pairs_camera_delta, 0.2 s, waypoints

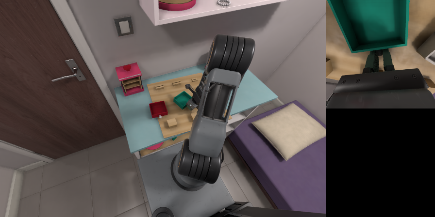R 177 -13 860, -17 37 91, 76 -54 36, 14. Base. Camera 1536, 0 -55 -83

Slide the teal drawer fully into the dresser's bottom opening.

position x=+0 y=-1 z=-1 rotation rx=+0.1 ry=+0.0 rz=+0.0 grip=-4
